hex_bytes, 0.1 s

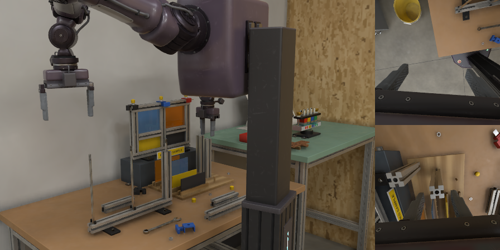R 93 392 1867, 0 100 -1, 70 -1 -71, 50. L -326 174 1090, 1 100 -1, 87 0 50, 110. Base. Camera 1344, 0 19 98, 100 1 0

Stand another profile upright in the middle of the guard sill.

7FE7FD84C8008008008C7800800800800800800000800800800
